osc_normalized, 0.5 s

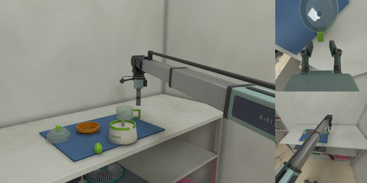R 1006 -328 104, 0 0 -100, 72 -70 0, 52. Base. Camera 61 571 446, 71 -67 -21, -68 -73 1

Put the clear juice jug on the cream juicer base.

[-0.003, 0.004, -0.036, 0.000, 0.000, 0.000, -0.08, 0.000, 0.000, 0.000]
